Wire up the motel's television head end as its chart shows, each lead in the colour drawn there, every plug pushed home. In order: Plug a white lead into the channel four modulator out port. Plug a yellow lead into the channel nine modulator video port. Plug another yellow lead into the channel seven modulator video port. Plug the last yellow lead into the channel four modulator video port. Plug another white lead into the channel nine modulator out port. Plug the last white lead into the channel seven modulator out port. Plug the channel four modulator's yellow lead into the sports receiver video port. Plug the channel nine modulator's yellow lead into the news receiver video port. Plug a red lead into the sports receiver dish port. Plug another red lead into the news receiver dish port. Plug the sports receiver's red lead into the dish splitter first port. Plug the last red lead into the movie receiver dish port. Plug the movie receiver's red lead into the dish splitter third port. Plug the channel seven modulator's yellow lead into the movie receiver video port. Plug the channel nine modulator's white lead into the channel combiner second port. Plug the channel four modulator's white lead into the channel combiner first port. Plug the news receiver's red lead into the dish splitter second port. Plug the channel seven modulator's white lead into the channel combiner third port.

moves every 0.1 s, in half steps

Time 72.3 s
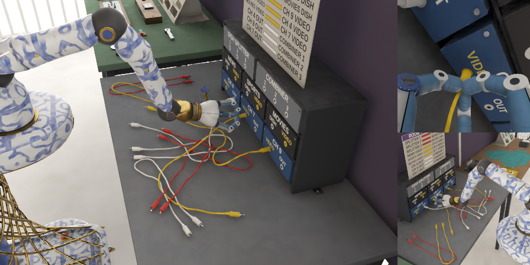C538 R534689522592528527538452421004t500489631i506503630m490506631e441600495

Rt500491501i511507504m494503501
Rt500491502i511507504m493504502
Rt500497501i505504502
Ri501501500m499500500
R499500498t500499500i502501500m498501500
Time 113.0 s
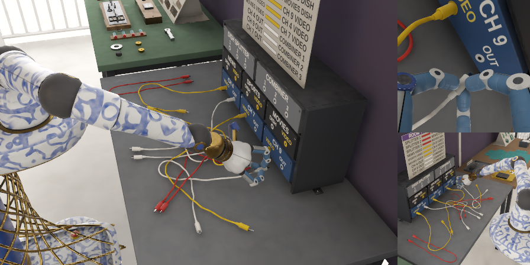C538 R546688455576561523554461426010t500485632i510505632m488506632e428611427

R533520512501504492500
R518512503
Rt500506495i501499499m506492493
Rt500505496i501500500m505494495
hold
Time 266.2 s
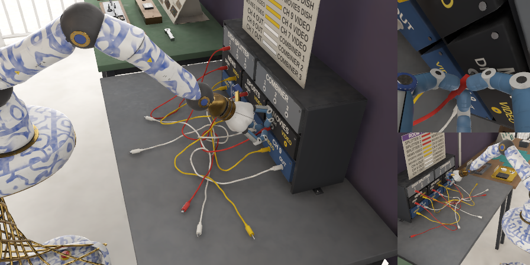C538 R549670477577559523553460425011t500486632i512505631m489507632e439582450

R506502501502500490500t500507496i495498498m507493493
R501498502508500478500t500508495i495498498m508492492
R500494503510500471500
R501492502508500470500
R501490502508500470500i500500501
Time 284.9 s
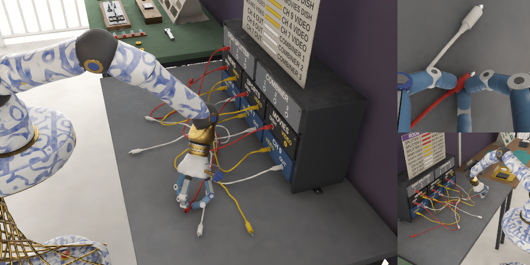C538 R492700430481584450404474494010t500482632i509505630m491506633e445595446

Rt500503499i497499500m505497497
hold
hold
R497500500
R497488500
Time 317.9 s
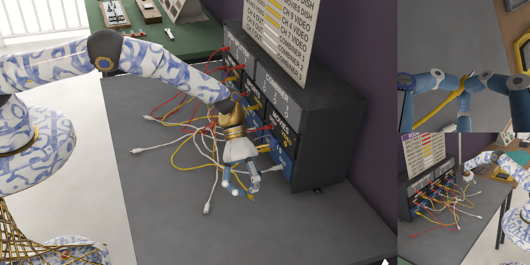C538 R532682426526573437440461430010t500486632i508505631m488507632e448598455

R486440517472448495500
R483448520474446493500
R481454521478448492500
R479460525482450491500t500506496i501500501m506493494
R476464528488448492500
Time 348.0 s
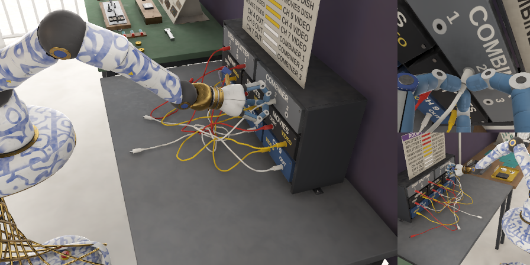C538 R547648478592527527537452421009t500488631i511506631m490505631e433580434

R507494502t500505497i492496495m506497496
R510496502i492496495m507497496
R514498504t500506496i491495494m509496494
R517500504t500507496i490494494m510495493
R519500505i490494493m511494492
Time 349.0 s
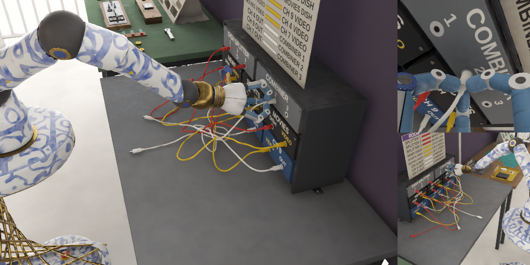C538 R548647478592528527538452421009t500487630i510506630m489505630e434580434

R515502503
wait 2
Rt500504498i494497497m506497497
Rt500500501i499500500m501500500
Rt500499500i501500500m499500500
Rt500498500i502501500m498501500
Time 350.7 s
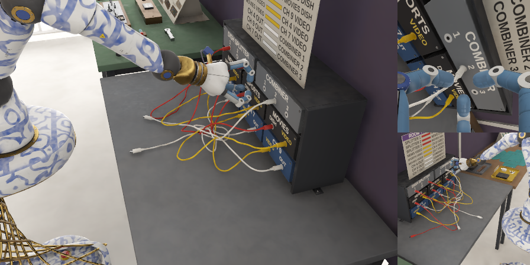C538 R531636480584546529553446434028t500478633i519511632m481511632e419562437

R422502563448472544500
R426514564448468544500
R434524558451462538500
R437534555456456532500
R438544554463450528500
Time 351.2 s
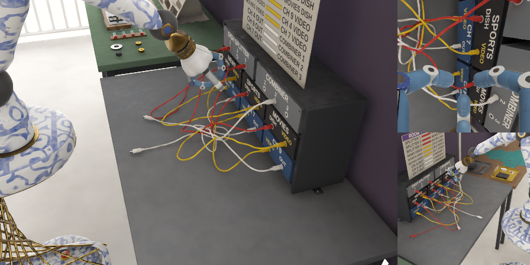C538 R511643496554581524584449483028t500478633i519511632m481511632e412553454

R440552553471442524500
R440554550477432522500
R440556550484426521500
R440556550488420520500
R440556550492416522500
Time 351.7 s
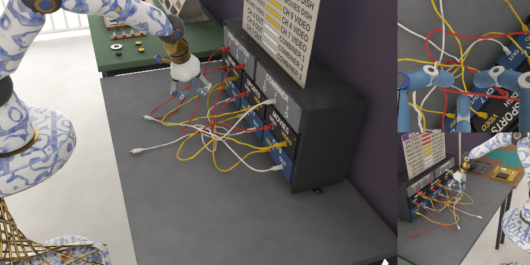C538 R494658510518593531581467549028t500478633i519511632m481511632e422562449

R437556550498416523500
R437556550502416522500
R436558551506418523500
R436562551511422525500
R437564550512430524500
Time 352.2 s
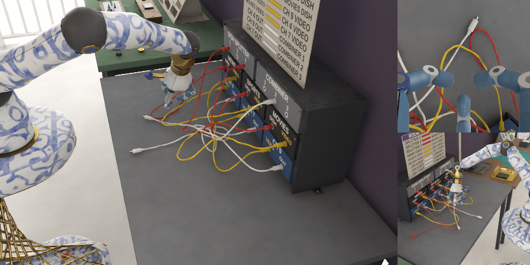C538 R475674523473591533530476592028t500478633i519511632m481511632e440583448

R439564546511440522500
R447560539508454519500e539580538
R457556533504466515500e529570535
R466546525502478509500
R476536518501490504500
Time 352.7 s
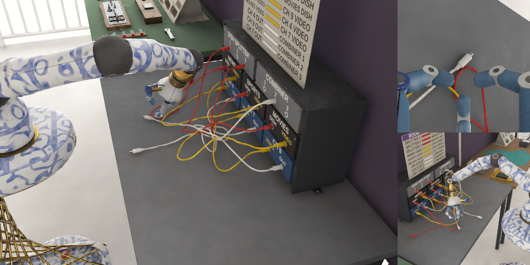C538 R463688532451584524500473596028t500478633i519511632m481511632e449603457

R485524510501496502500
R494510505
hold
hold
hold
hold
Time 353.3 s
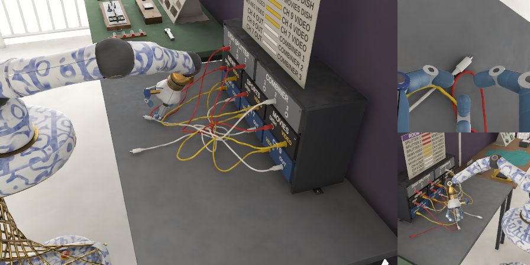C538 R461690533450583524499472596028t500478633i519511632m481511632e450605458

R493500501499494498500t500497500i503501500m498502501
R484500503497486500500t500494500i505503500m495503501
R478500505496480498500i505503500
R478500505496474498500
R475502505496468498500
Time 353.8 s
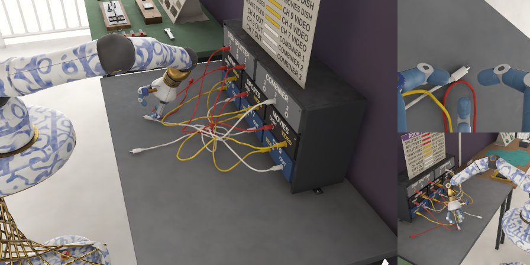C538 R457691534448585513482475595040t500472633i524514633m476514633e450604463

R474504503493464498500
R473504505493462498500
R474504506495464497500
R475504505496468495500
R477504504497474497500
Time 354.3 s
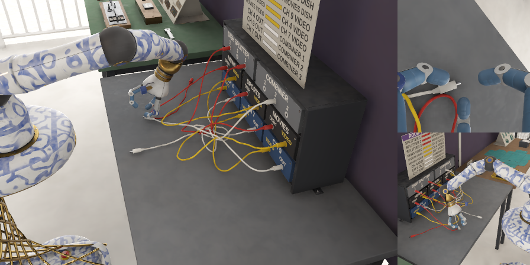C538 R450692534450586492452480585040t500472633i524514633m476514633e449604473

R480506504497482500500
R480508504497490500500
R487514503499494498500
R496518501
R500518500
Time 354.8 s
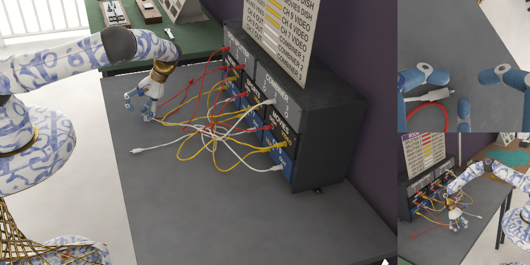C538 R447696535452587487445482582040t500472633i524514633m476514633e449605476

R500518500
R500520500
R500518500500502500500
R506510498500510500500e505514488
R512504495500520500500e505506478
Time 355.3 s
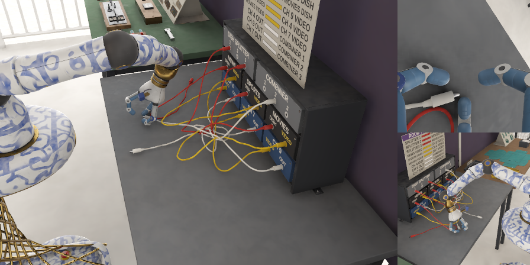C538 R447699535451586490450482585040t500472633i524514633m477515632e450608476

R513502494500526500500
R515502496500530500500t500502500i499500500m499499500
R516502497500534500500t500501500i499499500
R519502497500534500500t500503500i498498500m501497501
R517502499500532500500t500502499i498498499m501498500
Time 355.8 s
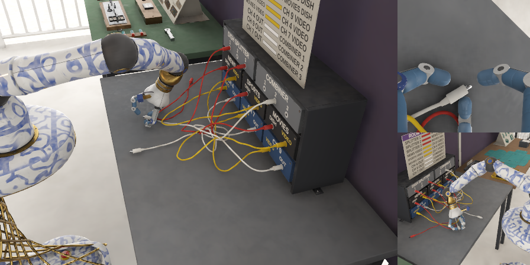C538 R451700535450587505476481595036t500474633i523513633m480514632e450607469

R516502500500532500500t500505498i494497497m504496498
R514504501507528499500t500508496i490495494m508494495
R513506500514520498500t500510496i488493493m510492494
R506502501512512498500t500508497i490494495m509493495
Rt500506498i493496497m507495497
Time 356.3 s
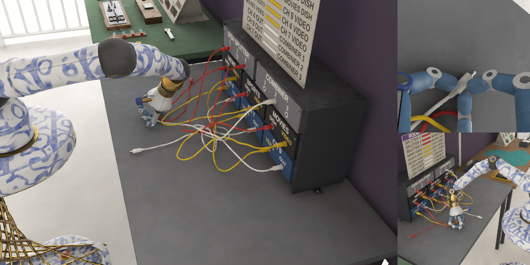C538 R454700535453586520494475597013t500483629i510506626m489508627e451606461

R500502500501500502500t500494504i508505507m491504506
Rt500493504m488504507
R500500500t500492504m486505507
Rt500493504i504502502m494502503
Rt500495503
Rm497501502
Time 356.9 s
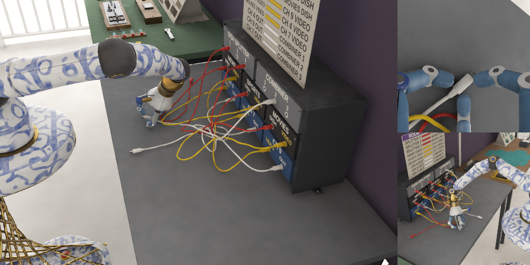C538 R454700535453586520494474596028t500478632i519511633m481511632e451606461

hold
R499506498500502500500t500499502i499499500m499500501
R499508498t500504501i496498500m504498501
Rt500505500m504497500
Ri496498500m504497500
Rt500504500i496497500m504496500
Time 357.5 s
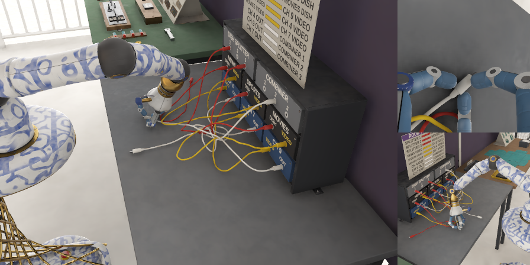C538 R454700535453586520495475597020t500482632i515509633m485510633e450606461

Rt500504500i496497500m504497500
Ri499500500m504497500
Rt500504500i500501500m499500500
Rt500499500i499500500m501499499
Rt500502499i495497498m505497497
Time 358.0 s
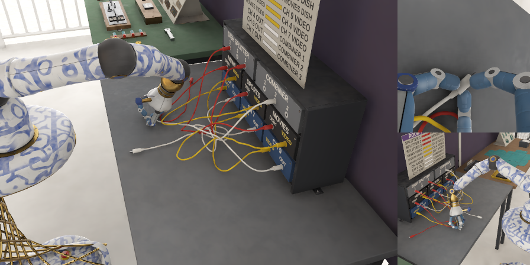C538 R454700535453586520495474596015t500486633i515508632m487508633e451606461

Rt500502498i494497498m506496497
Rm505496497
R500506500
hold
Ri496498499
R499508498
R499506498
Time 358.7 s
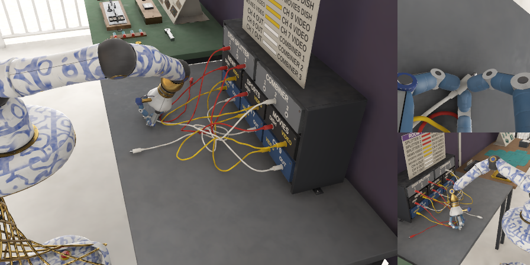C538 R454700535453586521495474596012t500486632i512507630m489508632e451607461

R500496497500500503500
R500482497502500506500
R505464496502504506500t500503498m505496496
R509450492500508503500t500504498i497498499m506496496e493478480
R508460494500508500500m506495496
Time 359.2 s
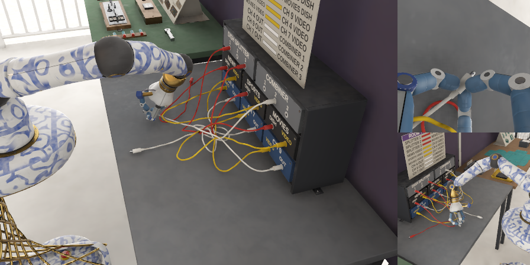C538 R455692534451584523500473596010t500486632i509505630m489508632e450604458

R502482496500504500500i497498498m507495495
Rt500504497i498499499
Rm506495495
hold
hold
hold
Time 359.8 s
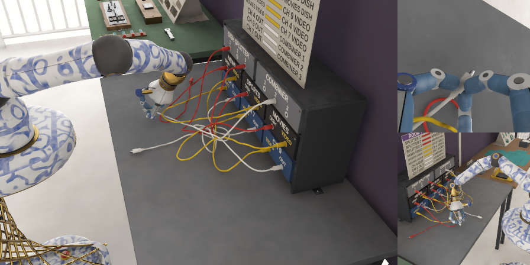C538 R455691534451584523501473596009t500486632i508504629m490508633e449602457

R502496499500502500500
R511468491497514500500
R520438481494530499500
R525426474494540499500t500505497i499500501m505494495
R528428471494544499500m505493495
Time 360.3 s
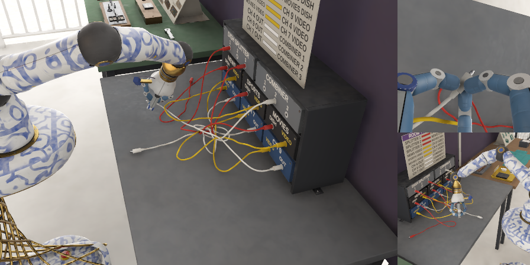C538 R460678530459585531523477594009t500486632i508504629m490508633e445593451

R531434469492548499500t500506496i498500500m506493494
R531440469490550498500i497499499m507492493
R533444467489552499500t500507495m508492492
R534450466489554499500
R536456465487556500500e457448489
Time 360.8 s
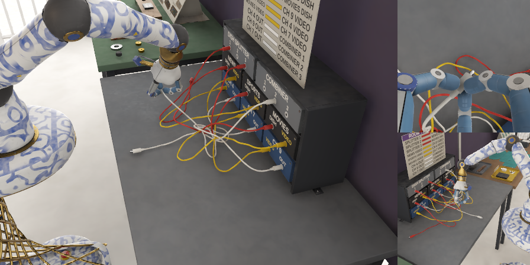C538 R469663521478590538566485574008t500486632i508504629m490508633e433575444

R535460463487556500500
R536462462488556502500
R536464462488558502500
R538466461488558502500
R539468460490558503500
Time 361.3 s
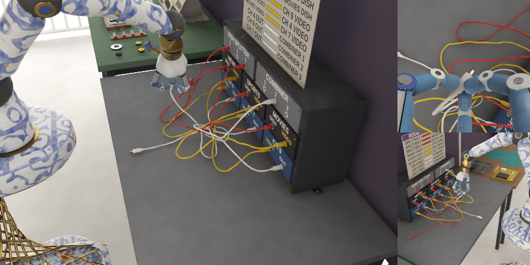C538 R480654510497593536595492530008t500486632i508504629m490508633e422563446

R539470457493558504500
R539472457496558501500
R541474455499558498500i498499500m508491492
R545474454501558494500
R549474456505556491500
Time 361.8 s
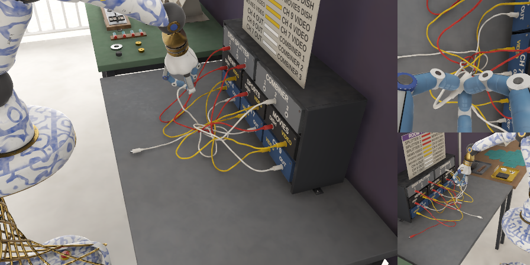C538 R492646498516594531597492475008t500486632i508504629m489508633e415556449

R553476461507552486500
R561480464509550480500
R571484472510548471500
R583492480510546463500
R593500487510542455500
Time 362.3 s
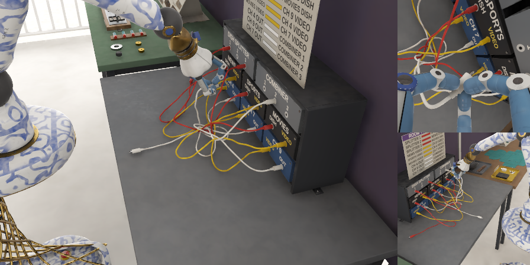C538 R513642490551582526571476434008t500486632i508504629m489507633e412554452

R596514496508532454500i499500501m508490492
R590522505505520456500
R577524511503508463500
R564522514500498472500
R549520511499496483500
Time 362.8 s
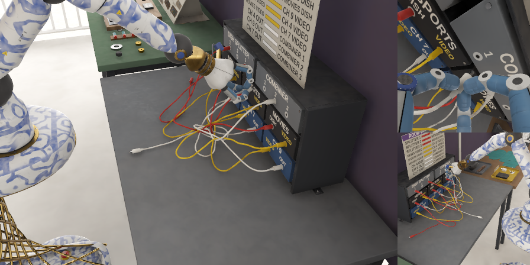C538 R535646492576561522553461425008t500486632i507504629m489507633e423561461

R533516512
R518508509499498496500
Ri502501502m507491492
Rt500505496i503501503m506492493
hold
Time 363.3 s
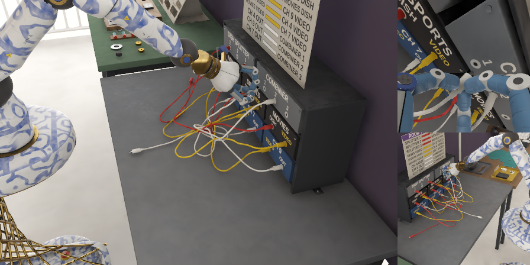C538 R539647493578559523553459426009t500485632i509505630m489507633e426564462

R501500502t500506495
R507500505
R511500509
R512500508
R512502505t500506496i499500500m506493494
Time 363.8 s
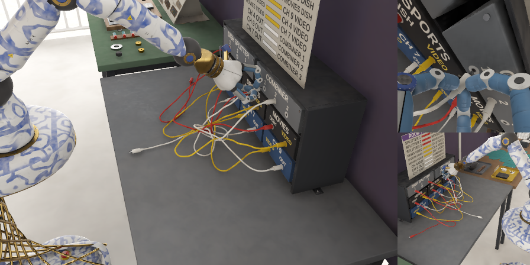C538 R541647495578559523553459426010t500485632i510505632m489507633e428565463

R510504502
R507504499
R506502498
R506504498
R506506498
